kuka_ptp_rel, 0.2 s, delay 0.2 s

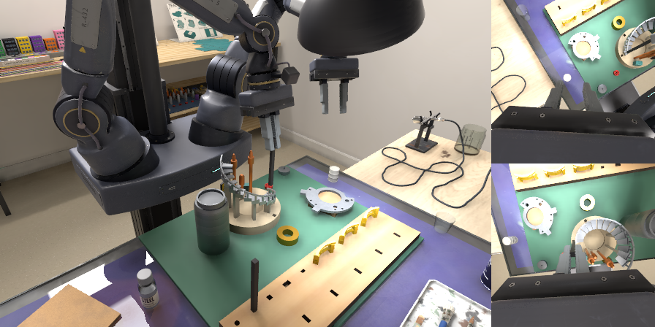R joints -63 36 -13 103 -22 51 67, 359 86 171, 25 -2 -97, -5 -100 0, 8. L joints -68 -33 -64 122 -43 59 -17, 359 302 199, 35 -24 -91, -57 -82 0, 35. Torso joints 444. Base. Camera 795 -361 488, -66 56 -51, 65 76 0

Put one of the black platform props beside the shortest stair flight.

R: PTP_REL {A1 0.16, A2 0.42, A3 -0.08, A4 0.28, A5 -0.13, A6 -0.73, A7 0.11}
R: GRIP(7.7)
